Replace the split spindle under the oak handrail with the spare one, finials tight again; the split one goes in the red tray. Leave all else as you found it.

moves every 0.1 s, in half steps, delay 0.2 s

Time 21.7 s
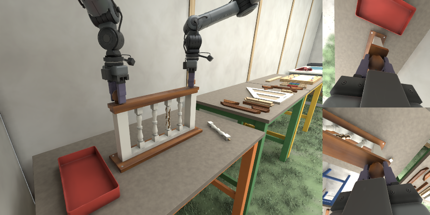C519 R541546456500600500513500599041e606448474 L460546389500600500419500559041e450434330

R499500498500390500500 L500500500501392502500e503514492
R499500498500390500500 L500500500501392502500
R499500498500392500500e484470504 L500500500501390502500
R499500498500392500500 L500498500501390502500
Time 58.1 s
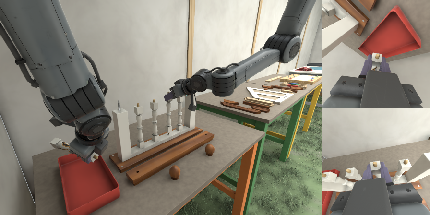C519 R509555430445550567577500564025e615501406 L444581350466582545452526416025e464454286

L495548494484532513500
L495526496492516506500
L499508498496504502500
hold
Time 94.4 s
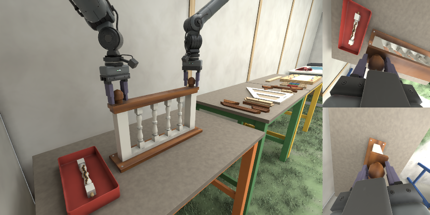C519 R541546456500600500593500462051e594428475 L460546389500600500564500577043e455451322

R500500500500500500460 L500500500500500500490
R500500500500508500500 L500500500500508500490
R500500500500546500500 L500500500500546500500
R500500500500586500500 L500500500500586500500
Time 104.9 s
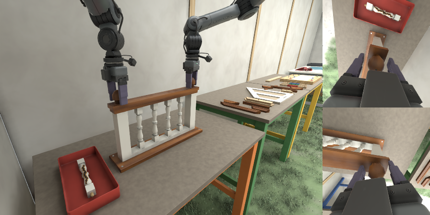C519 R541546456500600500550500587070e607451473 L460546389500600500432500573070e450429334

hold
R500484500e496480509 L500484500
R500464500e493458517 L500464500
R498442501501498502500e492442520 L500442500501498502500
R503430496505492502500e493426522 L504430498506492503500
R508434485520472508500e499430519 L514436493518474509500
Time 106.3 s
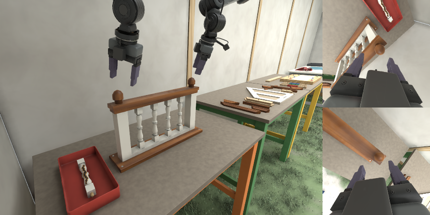C519 R545525448475592530503469595070e607432479 L468525384475592531409467524070e449424306

hold
hold
hold
hold
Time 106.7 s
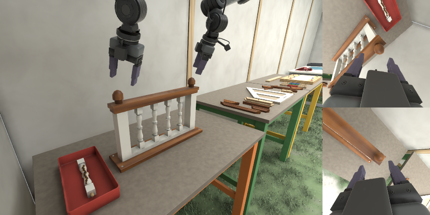C519 R546525447473591531502468595070e607432479 L468524384473591531408466521070e449425306

hold
hold
hold
hold
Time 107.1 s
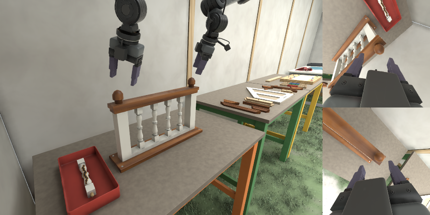C519 R546525447474591531502468595070e607432479 L468524384473591531409466522070e449425306

hold
hold
hold
hold
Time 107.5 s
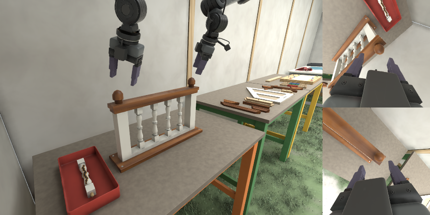C519 R546525447474591531502468595070e607432479 L468524384473591531409466522070e449425306

done
